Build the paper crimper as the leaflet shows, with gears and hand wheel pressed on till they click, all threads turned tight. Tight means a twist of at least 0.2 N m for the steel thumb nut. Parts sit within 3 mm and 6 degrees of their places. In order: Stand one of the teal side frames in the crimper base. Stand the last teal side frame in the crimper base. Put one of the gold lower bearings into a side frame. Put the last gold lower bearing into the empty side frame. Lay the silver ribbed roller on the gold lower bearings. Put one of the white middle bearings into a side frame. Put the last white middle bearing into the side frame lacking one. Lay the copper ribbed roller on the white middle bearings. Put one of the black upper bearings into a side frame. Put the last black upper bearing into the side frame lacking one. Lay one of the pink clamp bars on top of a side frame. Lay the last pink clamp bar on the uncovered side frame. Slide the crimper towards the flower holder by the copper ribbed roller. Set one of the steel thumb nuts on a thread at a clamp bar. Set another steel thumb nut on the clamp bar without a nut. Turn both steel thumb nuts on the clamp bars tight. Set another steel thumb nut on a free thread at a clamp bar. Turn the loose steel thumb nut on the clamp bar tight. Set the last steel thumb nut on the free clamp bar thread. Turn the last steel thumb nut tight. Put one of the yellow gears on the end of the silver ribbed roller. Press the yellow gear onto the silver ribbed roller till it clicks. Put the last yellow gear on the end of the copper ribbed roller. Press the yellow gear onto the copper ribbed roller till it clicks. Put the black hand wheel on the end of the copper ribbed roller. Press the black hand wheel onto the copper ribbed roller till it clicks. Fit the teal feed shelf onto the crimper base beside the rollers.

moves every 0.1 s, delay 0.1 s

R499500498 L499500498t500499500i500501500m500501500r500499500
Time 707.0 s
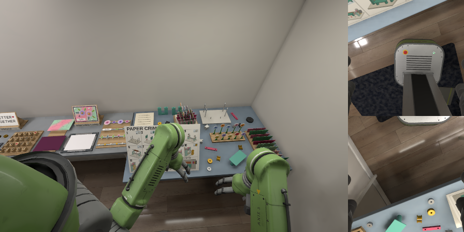C546 R558654292500600500405500532126t518426647i518574647m482574647r482426647e547620217 L494655316500600500595500467126t518574647i518426647m482426647r482574647e453619252 E519545

R500501504t500506500i500494500m500494500r500506500 L503500503t500494500i500506500m500506500r500494500
R502501514t500512500i500489500m500489500r500511500 L508498512t500488500i500512500m500512500r500488500
R504501526t500511500i500489500m500489500r500511500 L515497522t500489500i500512500m500512500r500488500
R505501535t500509499i500490499m500490499r500511499 L520496529t500491500i500511500m500511500r500489500
R506501535t500506500i500489500m500489500r500511500 L516495531502497500500t500494500i500511500m500511500r500489500
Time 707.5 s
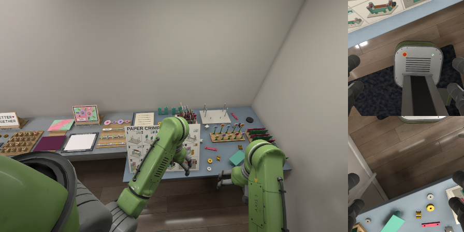C546 R560655300500600500405500532108t518438647i518562647m482562647r482438647e548619225 L499654323500600499595500468107t518562647i518439647m482439647r482561647e457618259 E519545

R507500527501501499500t500505500i500489500m500489500r500511500 L507494528504493501500t500495500i500511500m500511500r500489500
R515499515502504498500t500505500i500488500m500488500r500512500 L488493525510484501500t500495500i500511500m500511500r500489500
R528498504503507496500t500507500i500489500m500489500r500511500 L468491525516474501500t500493500i500511500m500511500r500489500
R544495496504510494500t500508500i500489500m500489500r500511500e506503514 L451490524522465500500t500492500i500511500m500511500r500489500e492520497
R556493491505512493500t500508500i500488500m500488500r500512500 L442490523525461498500t500491500i500512500m500512500r500488500
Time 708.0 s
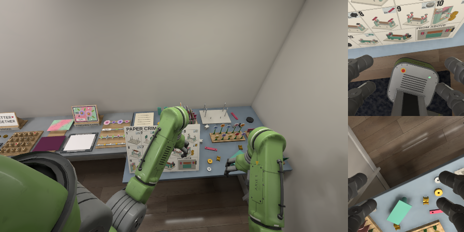C546 R572653310505600502409504541079t518449647i518544647m482544647r482456647e551619236 L490649340495598519600505504078t518551647i518456647m482456647r482544647e460622264 E519545

R562491486505514493500t500509500i500489500m500489500r500511500 L437488520526461496500t500491500i500511500m500511500r500489500
R564490481505514493500t500509500i500495500m500495500r500505500 L435486516524463495500t500491500i500505500m500505500r500495500
R562488475505513492500t500509500i500496500m500496500r500504500e512501502 L435484509520468495500t500492500i500504500m500504500r500496500e498513500
R500500499500500500500t500510500e505500510 L500500499500500500500i500501500m500501500r500499500e499508502
Rt500502500i500493499m500493499r500507499 Li500507499m500507499r500492499e507495517
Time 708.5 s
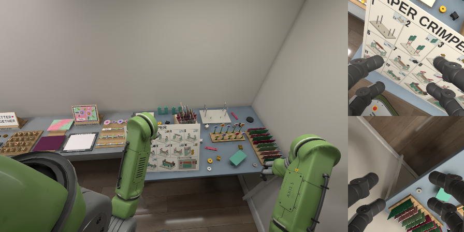C546 R600648303515599508420508559057t518461647i518534647m482534647r482466647e555620235 L462641348484588546583487554057t518539647i518466647m482466647r482534647e455631257 E519545

Rt500502500i500493499m500493499r500507499 Lt500498499i500507499m500507499r500493499
Rt500501499 Lt500498499
R498501497t500503500 Lt500497499
Ri500505501m500505501r500495501 Lt500497500i500495500m500495500r500505500
R504499494500501499500 L495499500500498499500
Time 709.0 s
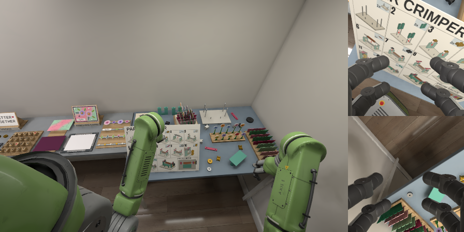C546 R592651306512599506417507555046t518466647i518528646m482528646r482472646e554621236 L470644347487590541589493544047t518535646i518472646m482472646r482528646e456631258 E519545

R513497490500501498500 L488496505499495498500
R526495481500503497500i500502500m500502500r500498500 L476490510498490496500
R538492472500504495500 L463485513496484495500
R546489465500506494500 L451482511497480494500
R550486460500507492500 L443481506498477495500
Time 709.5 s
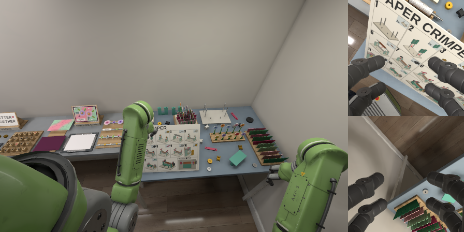C546 R608647296519598506421512560050t518467647i518533647m482533647r482467647e556620233 L455638353486593534577489563050t518533646i518467646m482467646r482533646e455625266 E519545

R551483456501509491500 L439481500501478497500
R549482454502510490500 L439481493503479499500
R547480453504510490500 L439483487504482500500
R545478451506511490500 L440484483505484501500
R540479450507510491500 L440485480506485501500
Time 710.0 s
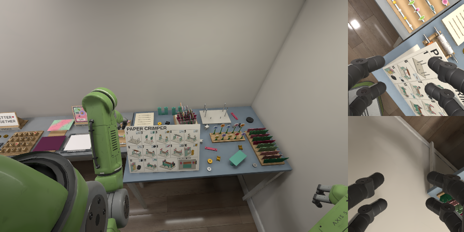C546 R632638275533594507433519572050t518467647i518533647m482533647r482467647e559621230 L426629350479592532552483584050t518533646i518467646m482467646r482533646e451620269 E519545

R535480452507510492500 L441485478506487502500
R528482457506508493500 L445486477506489502500
R522485464505507494500e511500498 L451488478505491502500
R515489473504505495500e509500499 L458490481504492501500
R509493481503503497500e508501500 L466492484503494501500
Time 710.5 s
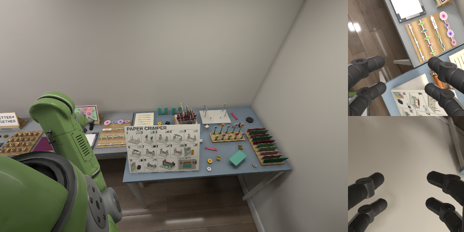C546 R648628254546588512447517583050t518467647i518533647m482533647r482467647e563623226 L398621340471588536534474591050t518533646i518467646m482467646r482533646e445620268 E519545

R505497489501502498500e506500502 L475495488503495501500
R502499495 L483496491502496501500
L490499494
hold
hold
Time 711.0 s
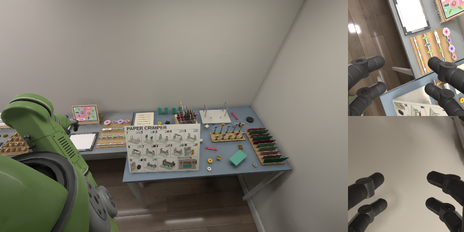C546 R651625251548587512449517584050t518467647i518533647m482533647r482467647e564622225 L388618336468587537528471592050t518533646i518467646m482467646r482533646e441620269 E519545

L500500498
hold
hold
R499502497 L499501498
hold
R499502497
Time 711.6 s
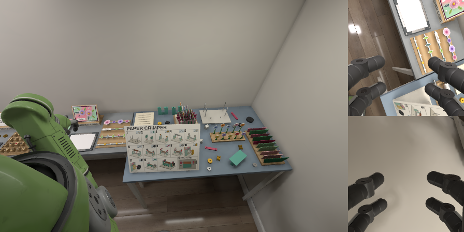C546 R650626251548587512449517584050t518467647i518533647m482533647r482467647e564622225 L388618336467587537528471592050t518533646i518467646m482467646r482533646e441620269 E519545

hold
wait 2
B504500503
B511499507
B520498512
L501502502500500500500 B528497517
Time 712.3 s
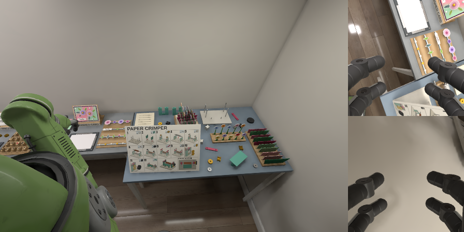C546 R651626251548587512449517584050t518467647i518533647m482533647r482467647e564622227 L388618336468587537528471592050t518533646i518467646m482467646r482533646e441620270 E519545

B536496522
B542496526
B548496529
B552496532
B555495535
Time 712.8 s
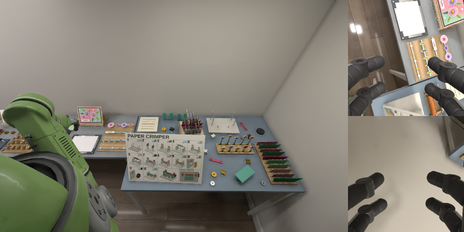C546 R650626251548587512449517584050t518467647i518533647m482533647r482467647e565622229 L388618336467587537528471592050t518533646i518467646m482467646r482533646e441620271 E519545

B558495537
B560495537
B560495537
B558495536
B556495535
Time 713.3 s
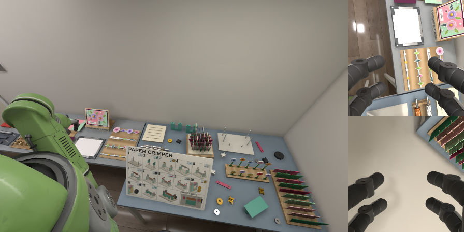C546 R652625252549587512449517584050t518467647i518533647m482533647r482467647e569622231 L390619337468587537528471592050t518533646i518467646m482467646r482533646e445620273 E519545

B552495532
B548496530
B543496526
B536497523
B529498518
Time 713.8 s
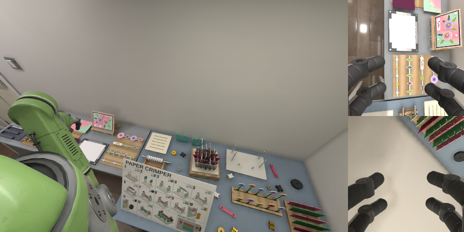C545 R651627254548587512449517584050t518467647i518533647m482533647r482467647e564622230 L389618339467587537528471592050t518533646i518467646m482467646r482533646e440620274 E519545

B521498513
B513498508
hold
hold
hold
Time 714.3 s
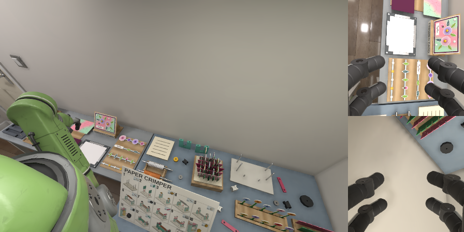C546 R651626253548587512449517584050t518467647i518533647m482533647r482467647e566622229 L389618339467587537528471592050t518533646i518467646m482467646r482533646e442620273 E519545

hold
hold
hold
hold
hold
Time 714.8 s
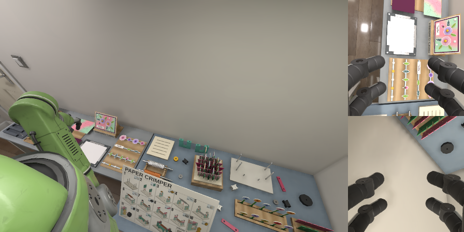C545 R652626254548587512449517584050t518467647i518533647m482533647r482467647e566622230 L390618340468587537528471592050t518533646i518467646m482467646r482533646e442620274 E519545

hold
hold
hold
E490509
E466529
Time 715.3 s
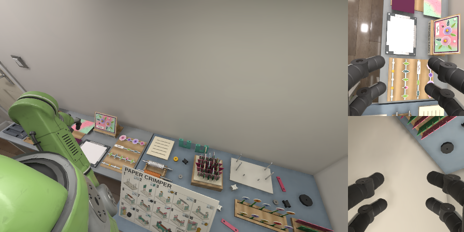C545 R652626255548587512449517584050t518467647i518533647m482533647r482467647e566622231 L389618340467587537528471592050t518533646i518467646m482467646r482533646e442620275 E519545

E440552
E426564
E435556
hold
hold
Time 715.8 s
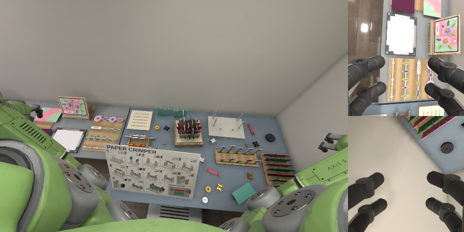C559 R640622297543587524429517568050t518467647i518533647m482533647r482467647e564618251 L364614310459587527503471596050t518533646i518467646m482467646r482533646e432615261 E504559

hold
hold
hold
hold
hold
R494507502499498500500t500505500i500495500m500495500r500505500
